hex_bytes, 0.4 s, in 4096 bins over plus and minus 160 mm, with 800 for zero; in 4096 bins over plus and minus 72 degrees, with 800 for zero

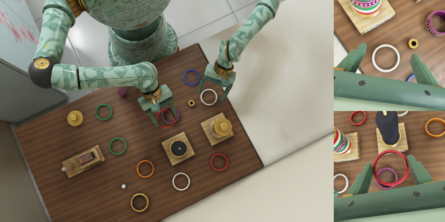R -5 985 112, 33 75 -57, -87 0 -49, 67. L 180 1056 215, -19 80 -56, -95 0 32, 86. Base. Camera 1924, 0 99 14, 100 0 0

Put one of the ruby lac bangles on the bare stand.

BFA85F99D89880774780080080080080080080038C800800800
